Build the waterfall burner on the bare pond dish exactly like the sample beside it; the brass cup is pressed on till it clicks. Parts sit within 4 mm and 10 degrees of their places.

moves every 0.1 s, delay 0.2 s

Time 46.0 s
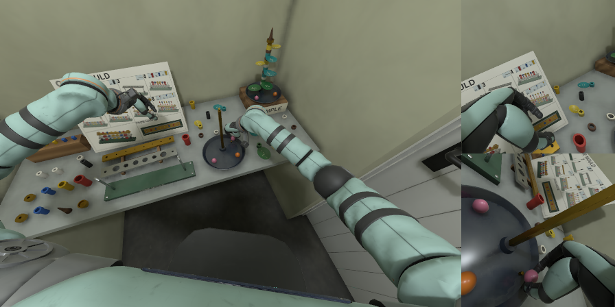C556 R501633361510598518414500550007t513525604i513552605m505537554e564591287 L434588351540591513531500405015t513480604i513441605m505463562e373562269

R494504497
R496504497
R500503498
R501502499501500500500
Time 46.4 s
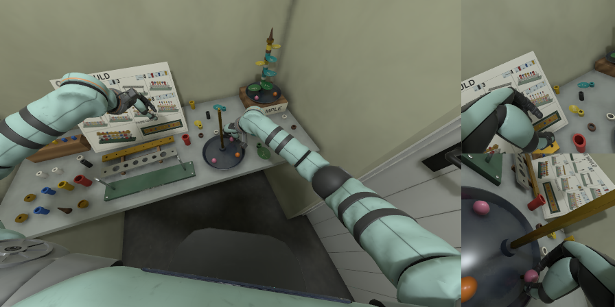C556 R499634361510598517414500550007t513525604i513552605m505537554e563592287 L434588351540591513531500405015t513480604i513441605m505463562e373562269

R501501499
R501500499
hold
hold
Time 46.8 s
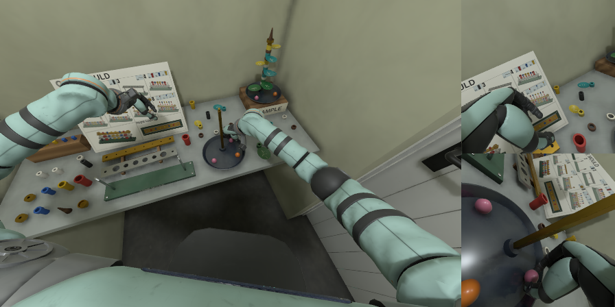C556 R499636361510598518414500550007t513525604i513552605m505537554e563592287 L434588351540591513531500405015t513480604i513441605m505463562e373562269

Rt501504499i501495498m500501500
Rt501503500i501496499m500500501
R501501498m500500502
R501503499
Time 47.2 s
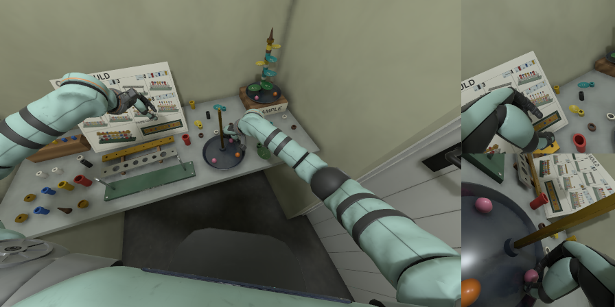C556 R499636361510598518414500550007t513525604i513553605m505537554e563592287 L434588351540591513531500405015t513480604i513441605m505463562e373562269

R501502499m500500502
hold
hold
Rt500502499i500497499 Lt500503500i500497500
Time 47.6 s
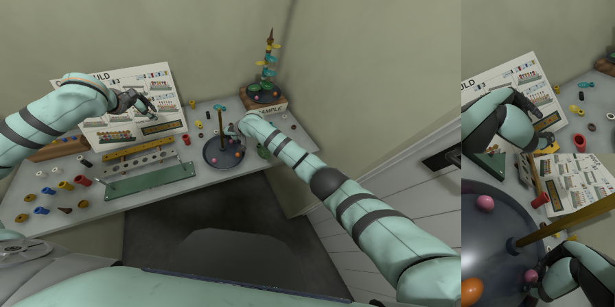C556 R499637361510598518414500550008t513525605i513553605m505537555e562592286 L434588351540591513531500405015t513480604i513441605m505463562e373562269

Rt500501500i500499500 Lt500504500i500496500
Rt500499500i500501500
Rt500499500i500501500
Rt500498500i500502500
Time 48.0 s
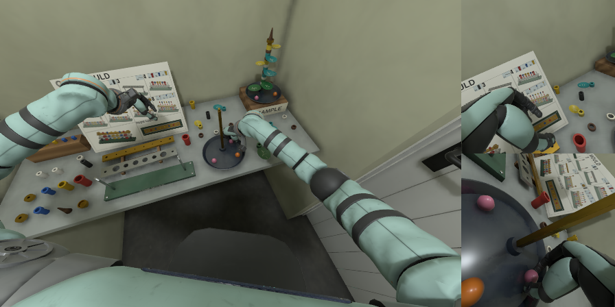C556 R499637361510598518414500550009t513524605i513554605m505537556e562593286 L434588351540591513531500405020t512483604i513438605m505463562e373562269

Rt500497500i500503500
Rt500494500i500506500
Rm500499503
Rm500499504
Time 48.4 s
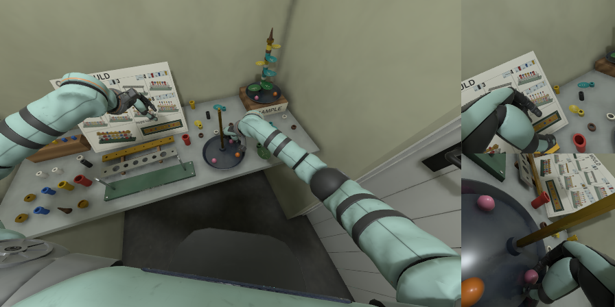C556 R499637361510598518414500550013t513522605i513557605m505537556e562593286 L434588351540591513531500405021t512484604i513437605m505463562e373562269

Rt500499500m500500505
R501496498500501500500 L502500499
R502486496498504501500 L507507503500498500500
R503475494495507502500 L515517509501496499500
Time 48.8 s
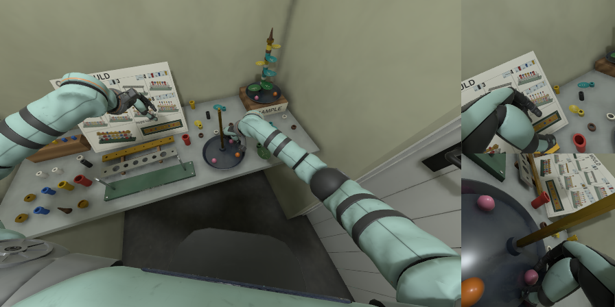C556 R499637361510598518414500551019t513518605i513561605m505537561e562593286 L434589351540591513531500405021t512484604i513437605m505463562e373562269

R509464493492513505500 L523528516501496498500
R516455493489518508500 L528537521501496497500
R522449492487519512500 L531542525500498497500
R525447490487519515500 L530545525499501498500
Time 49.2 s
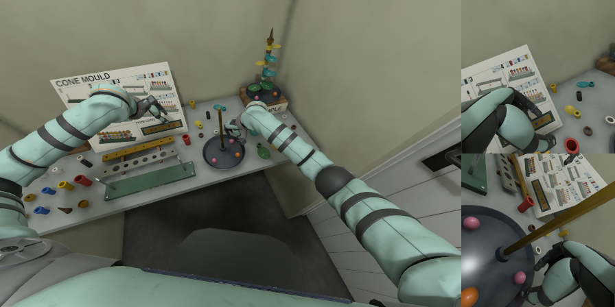C556 R503623358505600505425500566019t513518605i513561605m505537562e567591287 L443601359542589516537500407021t512484604i513437605m505463562e381575277

R526446485487519517500 L528544517500502501500
R526447480488518518500 L524540508501503503500
R524453475490518516500 L519533502501502503500
R520462474491518514500 L514524499501500503500
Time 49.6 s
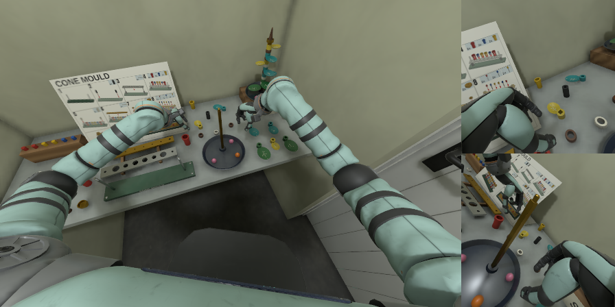C556 R511602352483598491444498583019t513518605i513561605m505537562e576588287 L453618366542590514534498406021t512484604i513437605m505463562e391586282

R514476479493515511500 L508512498
R508487486495511507500
R503494492497506503500 L500500499
R501497497
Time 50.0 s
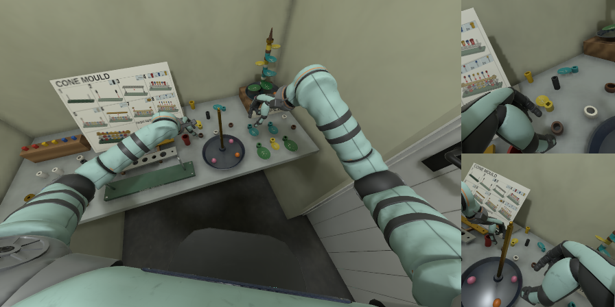C556 R518588343461591487468499595019t513518605i513561605m505537562e588588282 L458627367540591514534500406021t512484604i513437605m505463562e397592284

hold
hold
hold
hold
L499498499
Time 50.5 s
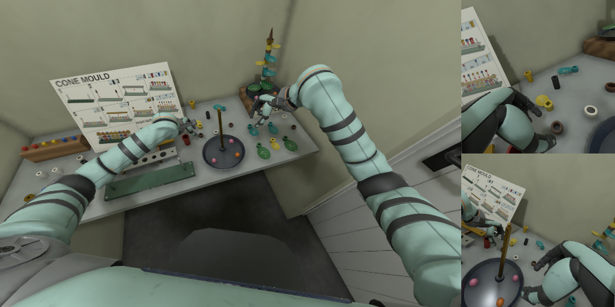C556 R518588342460591487470500595019t513518605i513561605m505537562e589588282 L458628367540591514534500406021t512484604i513437605m505463562e398592283

hold
hold
L500498499
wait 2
L504505503
L507512507
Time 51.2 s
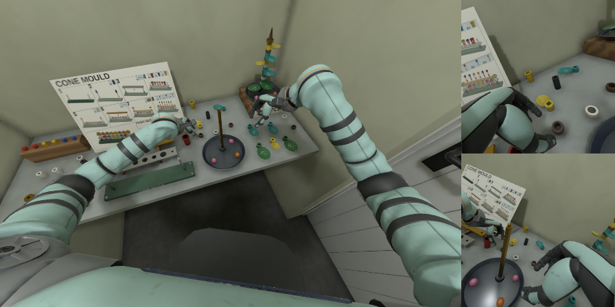C556 R518588342460591487470500595019t513518605i513561605m505537562e589588282 L458628367540591514534500406021t512484604i513437605m505463562e397592283

L508516508
L508518507
L506516505
L503512502
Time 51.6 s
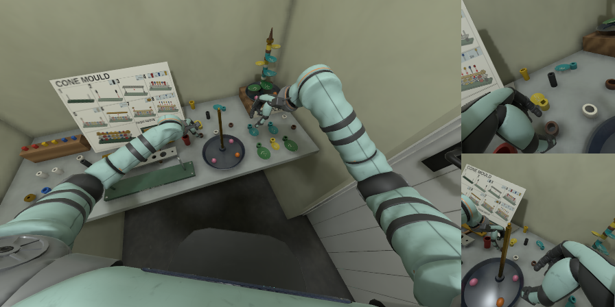C556 R518588342460591487470500595019t513518605i513561605m505537562e589588282 L461635370540591514534500406021t512484604i513437605m505463562e402595285

L501506499
hold
hold
hold
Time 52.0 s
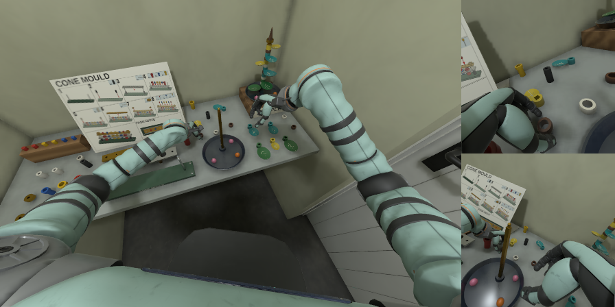C556 R518588342460591487470500595019t513518605i513561605m505537562e589588282 L462639371540591514534500406021t512484604i513437605m505463562e404596285

Lt500495500i500504500
hold
Lt500495500i500504500
Lt500496500i500504500
Lt500496500i500504500
Li500504500
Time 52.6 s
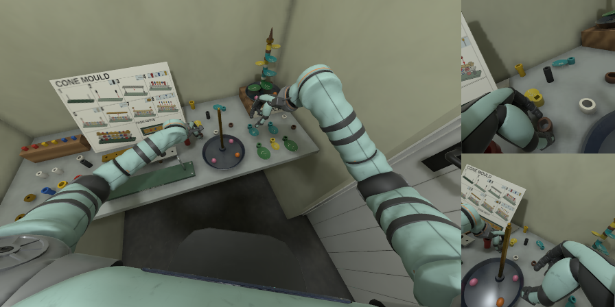C556 R518588342460591487470500595019t513518605i513561605m505537562e589588282 L462639371540591514534500406015t513480604i513441605m505463562e404596285

Lt501500500i500501500
Lt500496499i500505499m500500499
Lt501492498i501509498m500500497
Lt500491498
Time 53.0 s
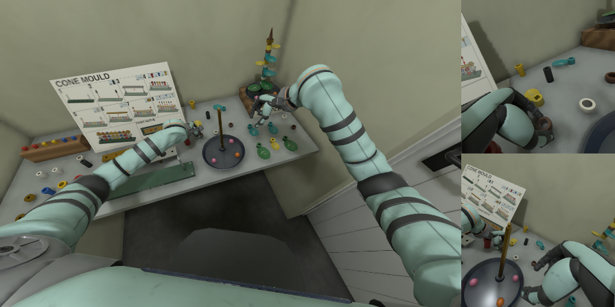C556 R518588342460591487470500595019t513518605i513561605m505537562e589588282 L462639371540591514534500406012t513478604i513443605m505463562e404596285

Lt500490498i501509498m500500497
Lm500500497
L500493499
L501483499m500500497
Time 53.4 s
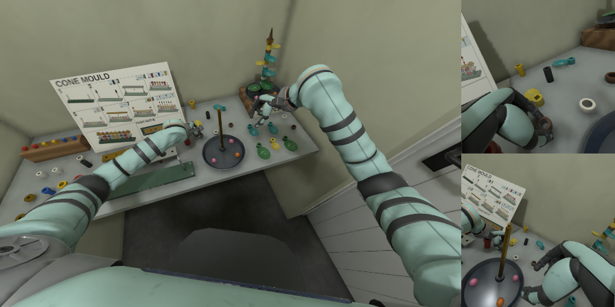C556 R518588342460591487470500595019t513518605i513561605m505537562e589588282 L462639371540591514534500406010t512476604i513444605m505463559e404596285

L502470498500499499500
L503458497e494486509
L505450495i501510497m500500498e493482511
L508445492501499499500e496483512
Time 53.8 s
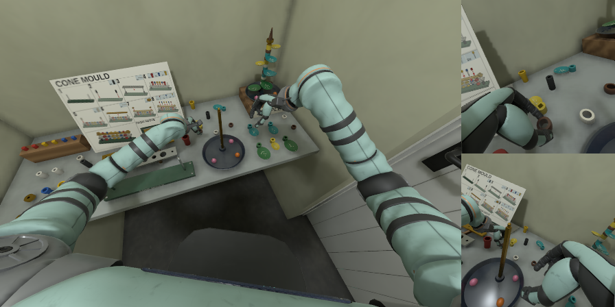C556 R518588342460591487470500595019t513518605i513561605m505537562e589588282 L462627371540590515535500406010t512476604i513444605m506463555e402593287

L511443488
L514444485501499500500m500499499
L518445482501498500500
L522447480
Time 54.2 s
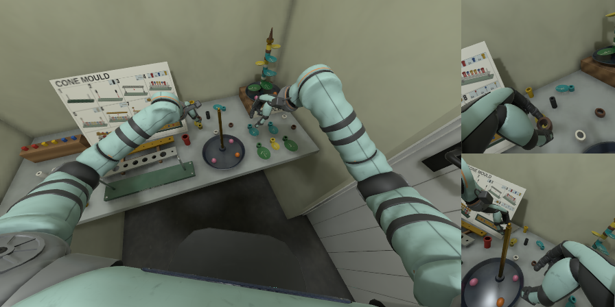C556 R518588342460591487470500595019t513518605i513561605m505537562e589588282 L467603366541590517536501407010t512477605i512445605m506463554e401586292

L524451479499500501500
L526457478
L526467481498501501500
L523479486498502501500
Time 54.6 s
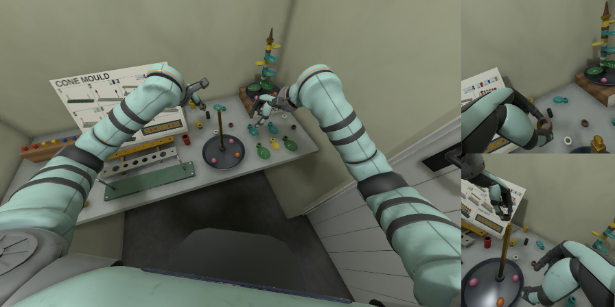C556 R518588342460591487470500595019t513518605i513561605m505537562e589588282 L476583357540590518537502407010t512477605i512445605m506462553e407578300

L516489491
L507495496
hold
L500498499499500500500
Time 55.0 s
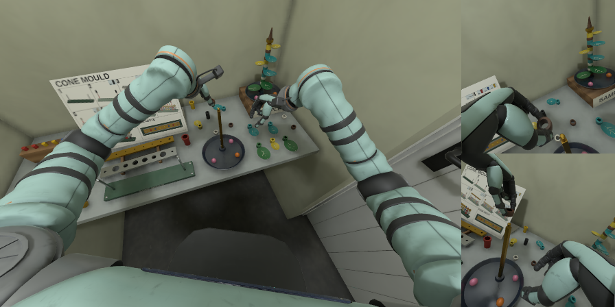C556 R518588342460591487470500595019t513518605i513561605m505537562e589588282 L483577354539591516536501407010t512477605i512445605m506462553e411573305

hold
hold
L506500495
L512502493
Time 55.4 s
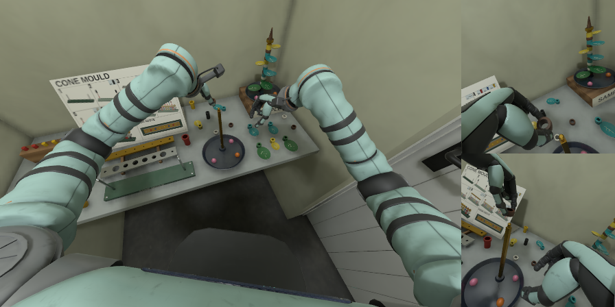C556 R518588342460591487470500595019t513518605i513561605m505537562e589588282 L483577354539591515536500407010t512477605i512445605m506462553e412573305

L512502493
L510501494
L506501496
L501503498
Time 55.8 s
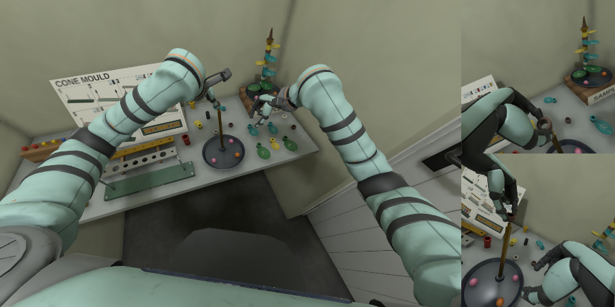C556 R518588342460591487470500595019t513518605i513561605m505537562e589588282 L487579351539591515536500407010t512477605i512445605m506462553e414573306

L499505498
L500506499
L500507499
L500507499
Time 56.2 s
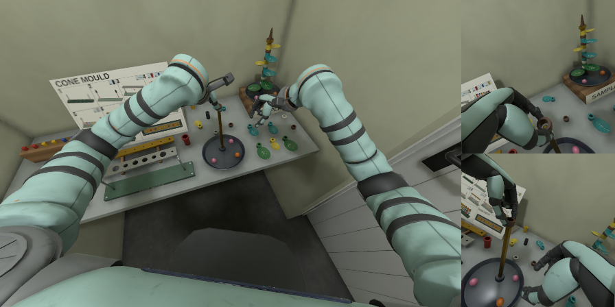C556 R518588342460591487470500595019t513518605i513561605m505537562e589588282 L489581351539591515536500407010t512477605i512445605m506462553e415575306

L500504498
hold
L500498499
hold
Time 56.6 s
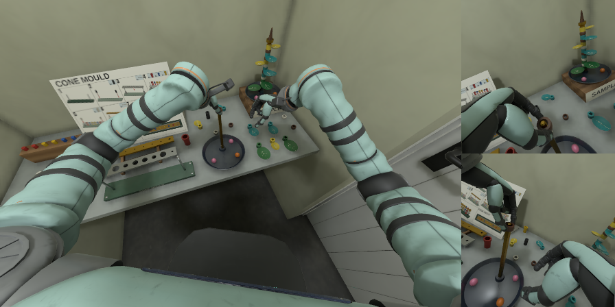C556 R518588342460591487470500595019t513518605i513561605m505537562e589588282 L488584351539591515536500407010t512477605i512445605m506462553e415577305

L500500499
L500508499
L500518499
L500527499
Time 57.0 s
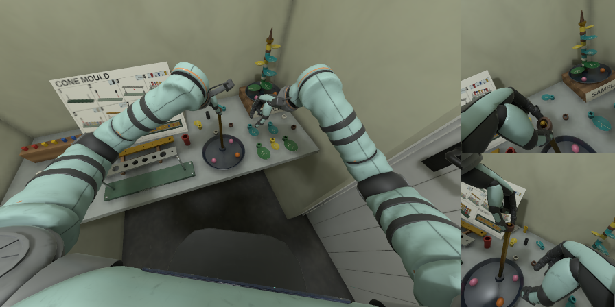C556 R518588342460591487470500595019t513518605i513561605m505537562e589588282 L488586351539591515536500407010t512477605i512445605m506462553e414578304

L500534499
L500538498
L500538498
L500538499
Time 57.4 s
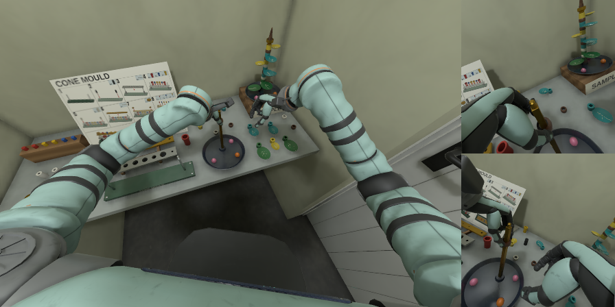C556 R518588342460591487470500595019t513518605i513561605m505537562e589588282 L488600351539591515536500407010t512477605i512445605m506462553e413586299

L500538499
L500538498
L500537498
L500536499e499508491
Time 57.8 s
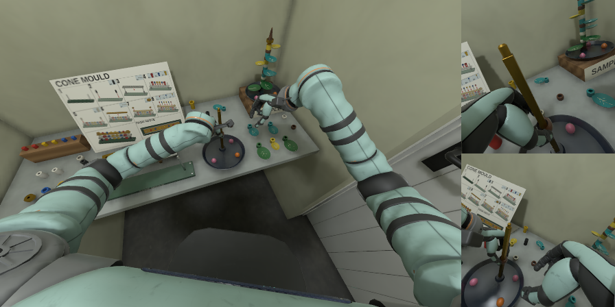C556 R518588342460591487470500595019t513518605i513561605m505537562e589588282 L488616351539591515536500407010t512477605i512445605m506462553e412592295

L500533499e499506493
L500524499
L500515499
L500507499
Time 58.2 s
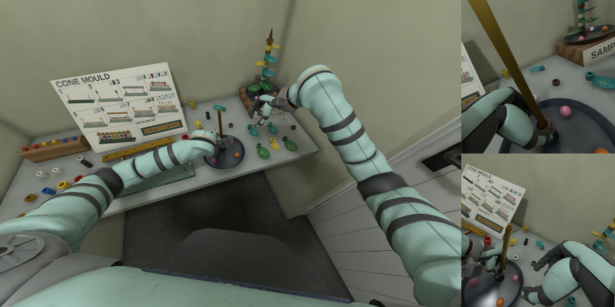C556 R518588342460591487470500595019t513518605i513561605m505537562e589588282 L489632351539591515536500407010t512477605i512445605m506462553e412596290

hold
Li501508498
hold
Lt501492498i501506499
Lt500497500i500502500
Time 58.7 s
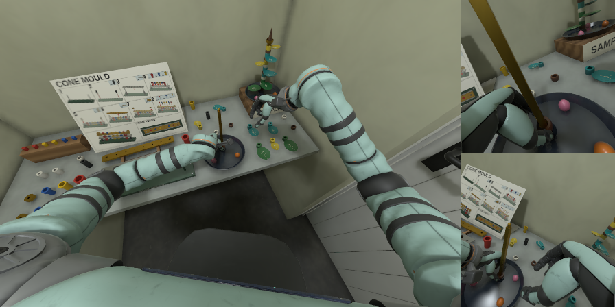C556 R518588342460591487470500595019t513518605i513561605m505537562e589588282 L488635351539591515536500407011t512477605i512444605m506462553e412598289

Lt500501500i500499500
Lt500502500
Lt500502500i500499500
Lt500503500i500498500
Lt500505500i500495500m500500501
Lm500501504
Lm500502506
Lt501501500m500501506
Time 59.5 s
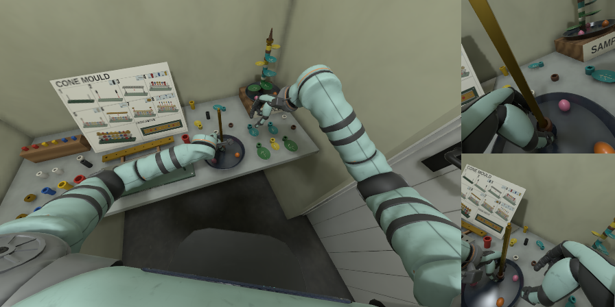C556 R518588342460591487470500595019t513518605i513561605m505537562e589588282 L488635351539591515536500407018t512482605i512440605m506462554e412598289

Lm500500505
hold
L499497498m500500502
L494490494501499498500
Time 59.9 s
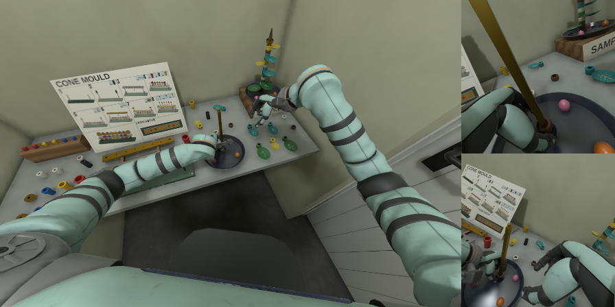C556 R518588342460591487470500595019t513518605i513561605m505537562e589588282 L489635351539591515536500407020t513483605i512438605m506464561e412598289

L488483489502498497500
L488480482503495494500
L493480476504492491500
L504484474505490489500e499515481
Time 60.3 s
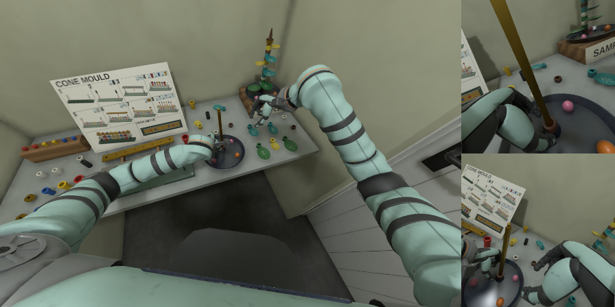C556 R518588342460591487470500595019t513518605i513561605m505537562e589588282 L485630348542589518538500408020t513483605i512438605m506464562e407598285

L517488475506490488500e512520483
L533491480506492488500e528524489
L546494487505493490500e542523496
L553497498504496494500e553518502
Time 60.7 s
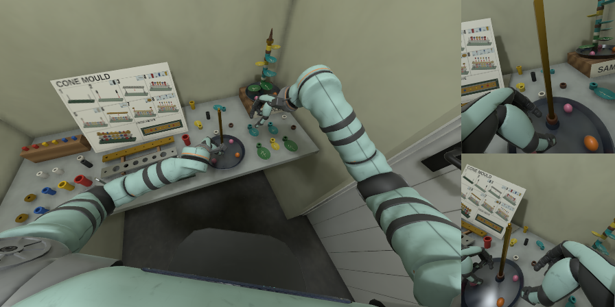C556 R518588342460591487470500595019t513518605i513561605m505537562e589588282 L490624338553579531551499414020t513483605i512438605m506464562e412607278

L556500508e557511504
L551504517500502501500e551500513
L543507522499503503500e540488523
L529510521499503503500e524483525
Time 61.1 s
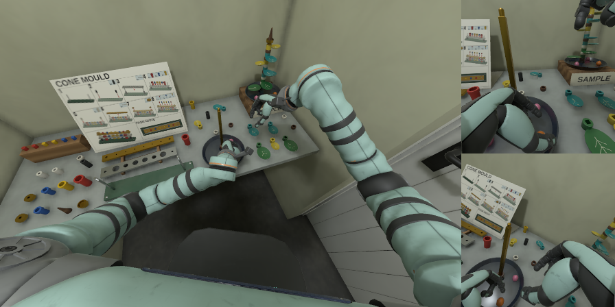C556 R518588342460591487470500595019t513518605i513561605m505537562e589588282 L513623339557573536555499416020t513483605i512438605m506464562e435612280

L515510517499502503500e513485519
L505505510
hold
hold
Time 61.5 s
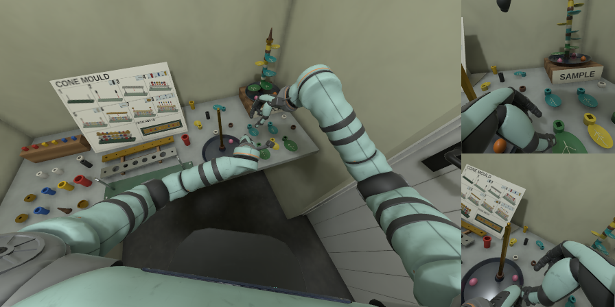C556 R518588342460591487470500595019t513518605i513561605m505537562e588588282 L524628347555577533552500415020t513483605i512438605m506464562e443606287

hold
hold
hold
L499499500
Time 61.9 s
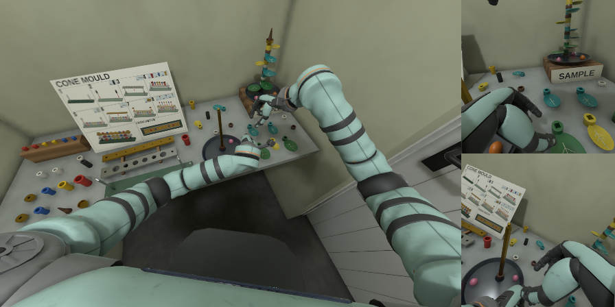C556 R518588342460591487470500595019t513518605i513561605m505537562e589588282 L524628348555577533552500414020t513483605i512438605m506464562e443606288

hold
L499499499
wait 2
L504503505
L508509510
